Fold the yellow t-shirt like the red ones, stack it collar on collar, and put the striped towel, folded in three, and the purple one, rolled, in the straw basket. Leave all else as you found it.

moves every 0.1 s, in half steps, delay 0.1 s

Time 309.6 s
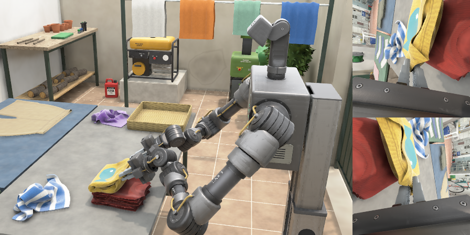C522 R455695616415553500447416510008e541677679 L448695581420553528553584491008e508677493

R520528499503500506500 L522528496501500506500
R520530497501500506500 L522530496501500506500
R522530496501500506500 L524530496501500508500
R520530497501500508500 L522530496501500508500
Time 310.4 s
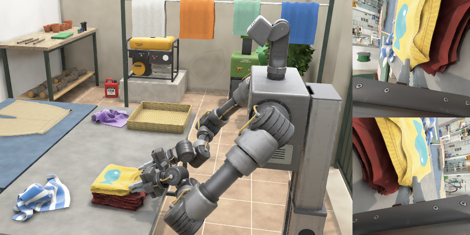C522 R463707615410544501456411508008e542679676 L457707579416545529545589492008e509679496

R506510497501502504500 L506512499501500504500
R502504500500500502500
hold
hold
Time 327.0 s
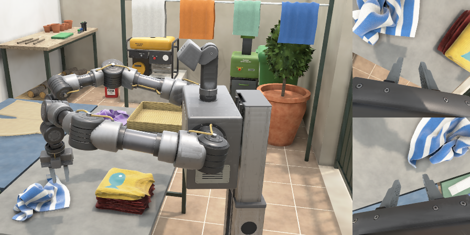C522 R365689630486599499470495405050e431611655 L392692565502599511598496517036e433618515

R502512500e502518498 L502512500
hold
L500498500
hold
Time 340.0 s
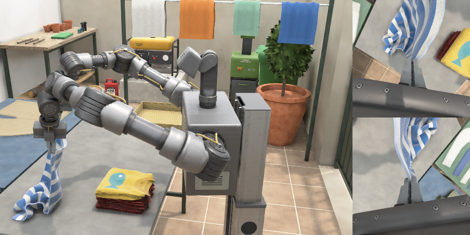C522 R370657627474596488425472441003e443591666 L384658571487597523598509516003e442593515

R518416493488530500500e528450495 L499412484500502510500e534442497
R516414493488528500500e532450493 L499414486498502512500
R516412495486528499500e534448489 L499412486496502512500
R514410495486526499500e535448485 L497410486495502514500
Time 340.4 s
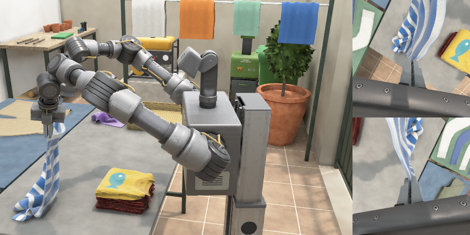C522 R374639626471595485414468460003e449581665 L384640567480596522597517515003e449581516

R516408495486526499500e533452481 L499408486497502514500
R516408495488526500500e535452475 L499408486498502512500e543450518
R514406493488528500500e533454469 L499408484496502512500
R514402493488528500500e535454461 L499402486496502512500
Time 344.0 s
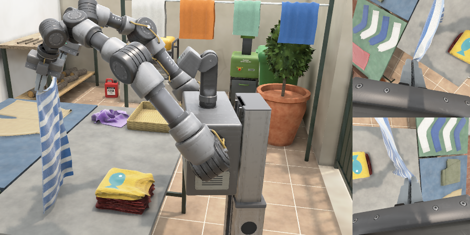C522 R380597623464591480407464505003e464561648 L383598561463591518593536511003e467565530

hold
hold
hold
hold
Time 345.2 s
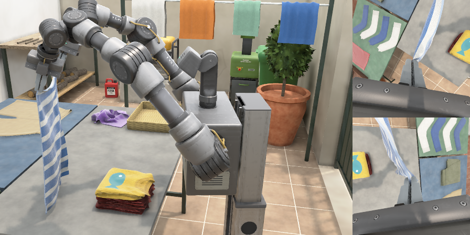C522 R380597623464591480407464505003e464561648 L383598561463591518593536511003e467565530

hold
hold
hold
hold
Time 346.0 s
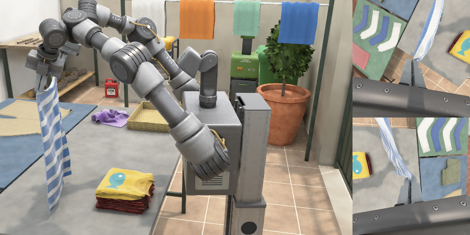C522 R380597623464591480407464505003e464561648 L383598561463591518593536511003e467565530

hold
hold
hold
hold
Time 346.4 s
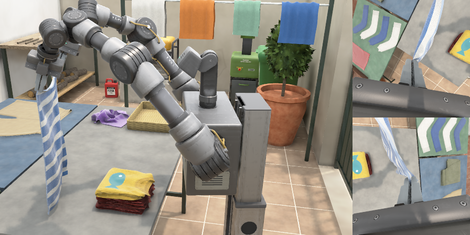C522 R380597623464591480407464505003e464561648 L383598561463591518593536511003e467565530

hold
hold
hold
hold
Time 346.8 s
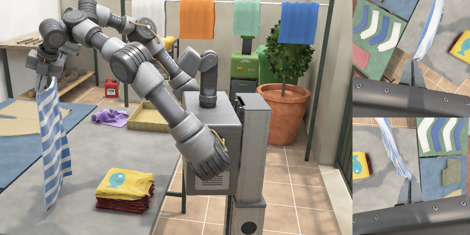C522 R380597623464591480407464505003e464561648 L383598561463591518593536511003e467565530

hold
hold
hold
hold
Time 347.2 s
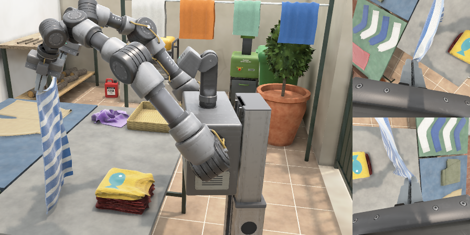C522 R380597623464591480407464505003e464561648 L383598561463591518593536511003e467565530

hold
hold
hold
hold
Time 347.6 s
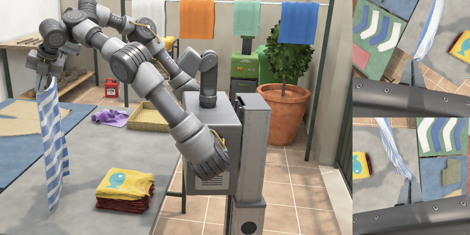C522 R380597623464591480407464505003e464561648 L383598561463591518593536511003e467565530

hold
R502496494 L502496494
R504492488 L504490488
R509486478500500502500 L507480474498500502500
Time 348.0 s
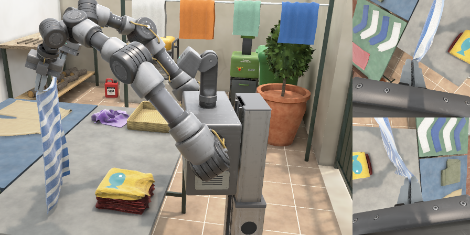C522 R380596622464591480407464505003e464561647 L383597560463591518593536511003e467565529

R513478468 L511472464498500504500
R518470459502502504500 L518464455498498504500
R520466451502502506500 L520460449498498506500
R522466447502502506500 L520458443
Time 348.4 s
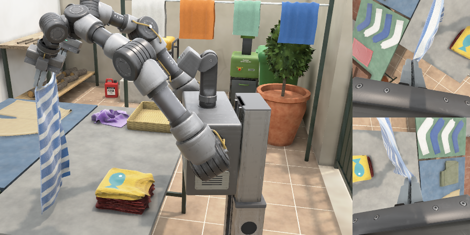C522 R383591614461590481408461505003e467559641 L386590551460590516591539511003e471560524

R520466449500500506500e525482465 L520456445498500504500
R518466451500502506500e527482463 L518458447498498504500
R520466451500502506500e524486459 L518458447498498506500
R520466449502500506500e520492453 L518458447498498506500
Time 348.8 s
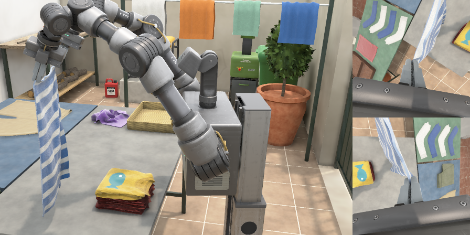C522 R387584604457589482410458505003e472556634 L390581540457589515590542511003e477556519

R520466449502500506500e520494449 L520458445
R516470455e518498453 L518462451498500504500
R513474464500502504500e513498462 L513470462498500504500
R509482476 L511480476500500504500e508494490
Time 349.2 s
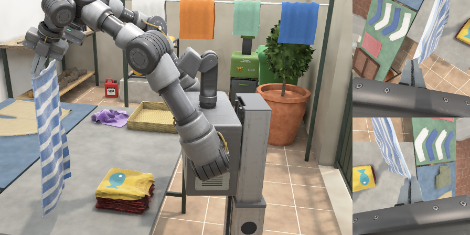C522 R391578594455587483411455505003e476555624 L393574530454588514589545511003e481553515

R505490486500500502500 L507488486e498500498
R502496494 L502496492500498502500e496502502
R500498498 Le498500502
L500500500
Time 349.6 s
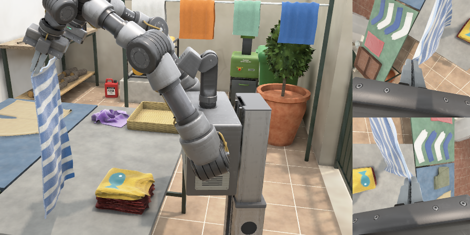C522 R392577592454587483411454505003e476555621 L394572528452587514588546512003e481553515

hold
hold
hold
B500500499
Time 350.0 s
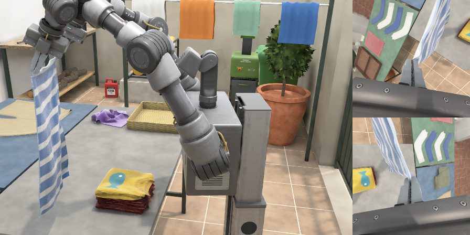C522 R392576592454587483411454505003e476555621 L394572528452587514588546512003e481553515

B500500496
B499500490
B498500483
B498500476
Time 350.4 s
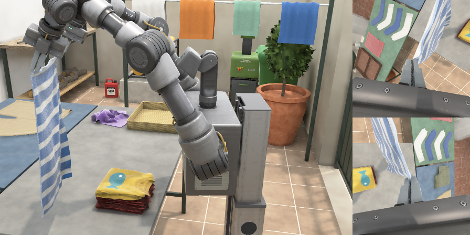C522 R392577595454587484411454507003e478555623 L393572531453587515588546510003e480553517

R502498506 L502498504 B498500470
L500500504 B497500464
B497500459
L500500502500502500500 B496500453
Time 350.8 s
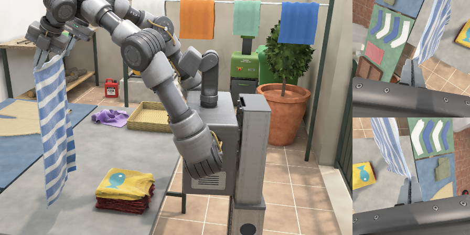C522 R396577611452587489413454516003e484555629 L391572547454587520589546501003e475553523

B496500448
R502500502 B495500443
L502498502e506496497 B495500437
R502500502500502500500 B495500432
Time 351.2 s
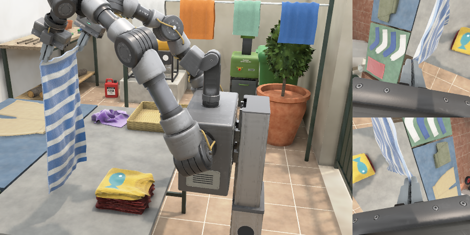C522 R405577634451587497416454530003e495555638 L389572571459587527588546486003e470553534

R502498501 B495500428
B494500425
B493500423
B493500419
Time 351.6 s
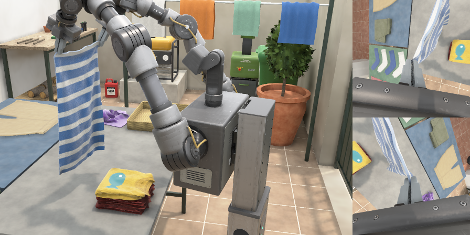C522 R423577661452587508425454547003e512555646 L394572604465587535583546468003e465553550

R504498500 L504498500 B493500416
B493501413
B493501411
B493501411
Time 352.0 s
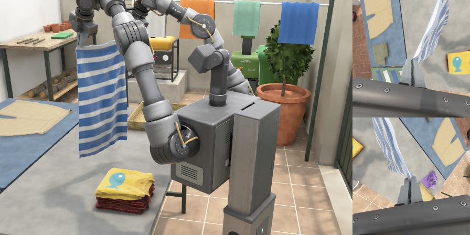C522 R451577688455587519439454564003e533555651 L409572639475587543572546448003e464553569

B493501410
B493501410
B493501409
B493501411
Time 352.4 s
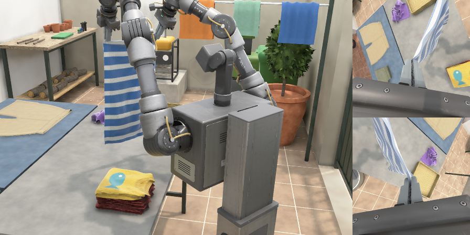C522 R485577707461587530457454578003e555555651 L432572671487587548556546432003e467553589

B493501412
B493501413
B493501417
B493501419
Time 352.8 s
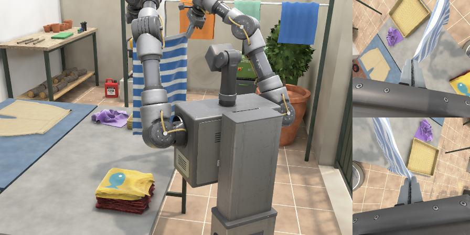C522 R523577717470587539478454586003e576555645 L462572695499587550537546420003e476553607

B494500423
B494500425
B495500429
B495500433
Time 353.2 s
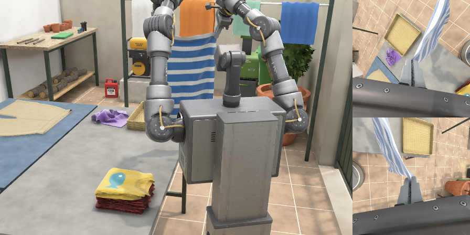C522 R556577717479587544497454589003e593555636 L492572709510587549519546413003e486553621

B495500437
R498500500 L498500498 B495500443
B496500448
B496500452
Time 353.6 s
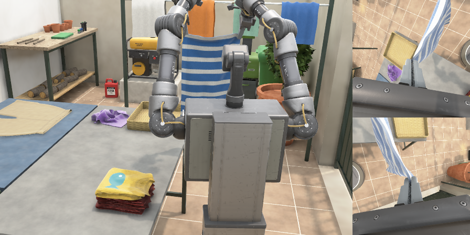C522 R582577713487587547513454588003e604555626 L517572715518587546504546411003e496553629

B497500459
L498500500 B497500465
R498498500 B498500471
B498500477
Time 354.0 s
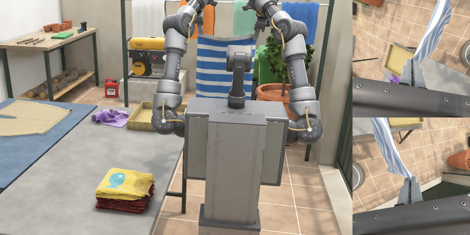C522 R597577708492587548522454586003e610555619 L533572717523587544495546412003e503553634

L496498501 B499500483
R496500501 L496498501 B499500490
hold
B504500500
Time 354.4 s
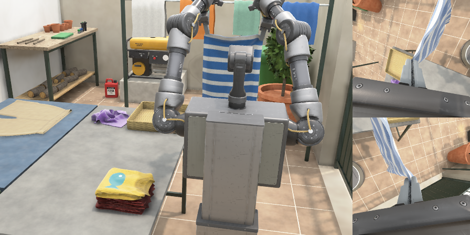C522 R601577706494587549525454585003e611555617 L538572718524587543492546412003e506553635

L498500498 B512500501
B521500501
R503504508 B529500501
B536500501
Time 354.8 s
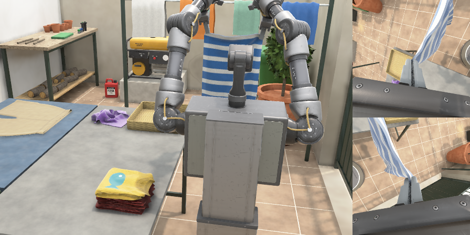C522 R603576713494587549525454585003e613555624 L539572724524587544492547412003e507553642

B543500501
B550500501
B556500501
B561500501
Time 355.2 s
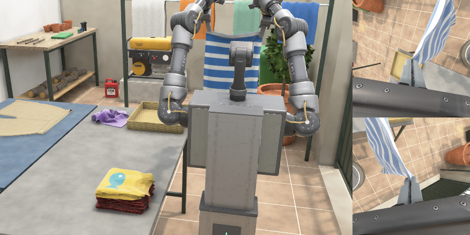C522 R606576733494587549525454585003e616555644 L543572744524587544492547412003e511553662

B565500501
B569500501
B572500500
B573500500
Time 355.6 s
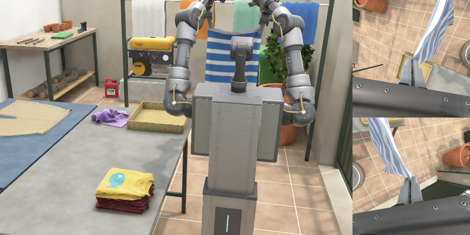C522 R611576761494587549525454585003e621555672 L548572772524587543492546412003e516553690

B575500500
B575500500
B573500500
B571500500
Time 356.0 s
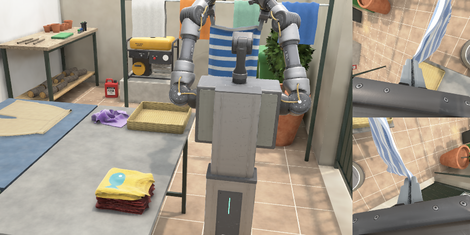C522 R617577792494587549525454585003e627555703 L554572803524587543492546412003e521553721

B568500500
B564500500
B560500501
B555500501
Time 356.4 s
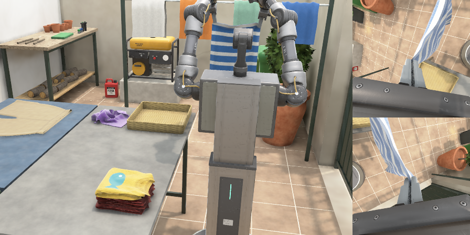C522 R622577819494587549524454585003e632555730 L558572830524587543492546412003e526553747

B548500500
B542500500
B534500500
B527500500
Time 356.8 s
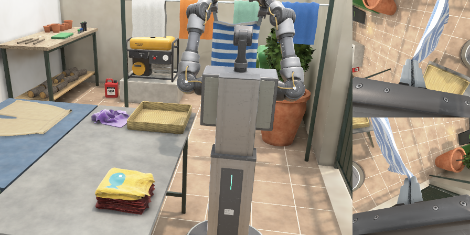C522 R625577837494587548524454586003e635555748 L561573848524587543492546412003e529553765

B519500500
B511500500
B503500501
B500500505
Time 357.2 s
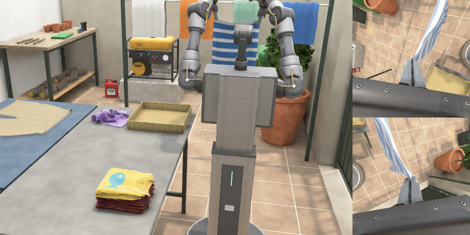C522 R626577843494587548524454586003e636555753 L562573854524587543492546412003e530553770

B500500512
B502500520
B503500527
R497502507500498500500 L495502507 B503500534
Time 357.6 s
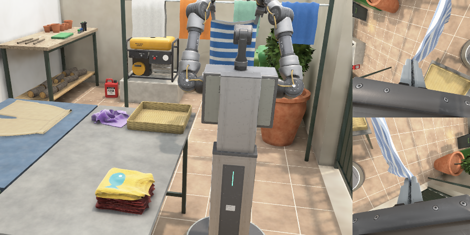C522 R618576844491587548520454587003e633555756 L555572852522587545497546412003e527553768

L494502503500498500500 B504501540
R496498496 B504501547
B505501553
L498498498 B505501558
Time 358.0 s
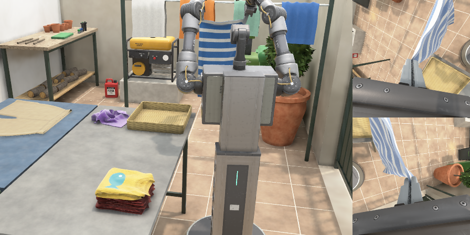C522 R598576850484587547508454588003e625555765 L534572849515587547509546412003e518553762

B506501563
B506501568
R498500500 B507501572
B507501578
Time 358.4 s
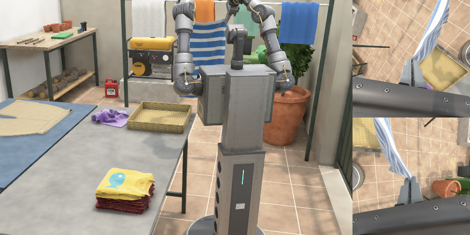C522 R569577854476587543491454588003e612555775 L506572841506587549526546415003e507553752

B507501581
L497500497 B507501582
B508501584
B508501586
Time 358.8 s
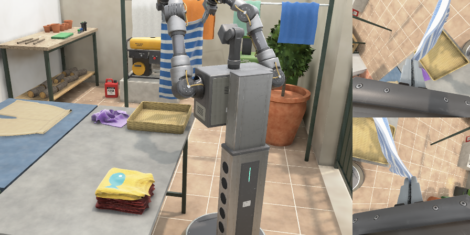C522 R532577850466587536470454583003e593555784 L474572823494587549545546424003e496553737

B508501588
B507501589
R499498497 B507501589
B507501586
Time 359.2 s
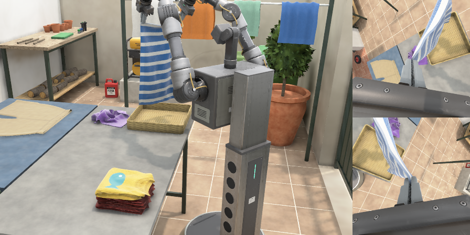C522 R495577837458587526449454573003e570555788 L446572795481587546563546438003e489553718

B508501585
L503498500 B508501585
B507501582
B507501579
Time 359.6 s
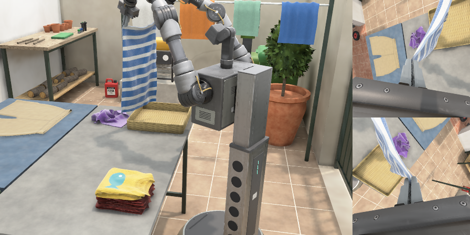C522 R464577816453587515433454559003e549555787 L426572764471587540576546455003e487553699

B507501576
B506501570
B505501567
B505501561
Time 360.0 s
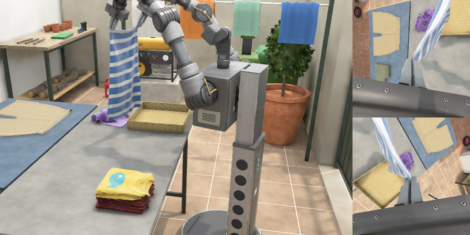C522 R442577792451587505422454543003e531555782 L416572733463587533584546472003e489553683

L503498503 B505501555
B504501550
R501500502 B503501543
R503500503 B503501537
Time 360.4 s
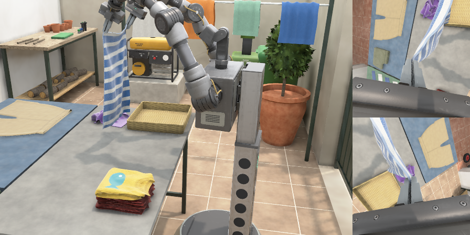C522 R430577773451587498417454531003e520555776 L413572711459587527587546485003e493553672

B503501531
B502501524
L500500502 B501501516
R503498504 L501500504 B500501509
